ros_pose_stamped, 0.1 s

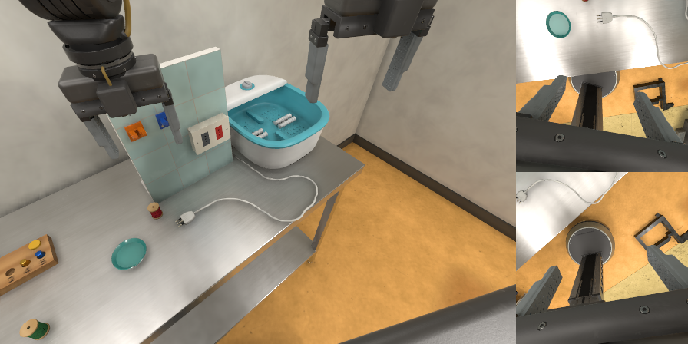R 397 -227 456, 0 0 -100, 0 -100 0, 110. L 456 76 371, -1 -2 -100, 8 -100 2, 88. Camera 125 -21 630, 65 -17 -74, -25 -97 0
right_pose: {position: {x: 0.3969, y: -0.2270, z: 0.4558}, orientation: {x: -1.000, y: 0.000, z: 0.000, w: 0.000}}
right_gripper: {position: 0.1100}
left_pose: {position: {x: 0.4559, y: 0.0762, z: 0.3712}, orientation: {x: 0.999, y: 0.038, z: -0.008, w: 0.011}}
left_gripper: {position: 0.0876}

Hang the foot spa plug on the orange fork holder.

right_pose: {position: {x: 0.3978, y: -0.2265, z: 0.4555}, orientation: {x: -1.000, y: 0.000, z: 0.000, w: 0.000}}
left_pose: {position: {x: 0.4620, y: 0.0783, z: 0.3480}, orientation: {x: 0.992, y: 0.117, z: -0.023, w: 0.034}}
left_gripper: {position: 0.0576}
